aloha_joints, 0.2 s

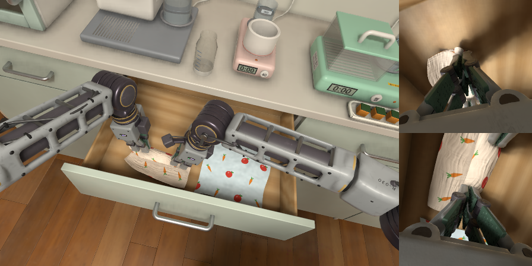R joints 83 -22 -97 51 -89 68 -17, 500 335 716, 1 25 -97, 100 -1 1, 2. L joints 104 78 -118 99 100 -71 -74, 521 460 716, 1 -17 -99, 100 -1 2, 2. Torso joints 166. Camera 188 304 1354, 55 -1 -83, 18 -98 13
[1.813, 1.367, -2.064, 1.719, 1.745, -1.243, -1.296, 0.02, 1.448, -0.381, -1.700, 0.894, -1.546, 1.183, -0.299, 0.02, 0.166]

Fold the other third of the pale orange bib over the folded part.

[1.811, 1.389, -2.062, 1.741, 1.728, -1.214, -1.297, 0.02, 1.459, -0.374, -1.714, 0.927, -1.569, 1.168, -0.268, 0.00, 0.166]
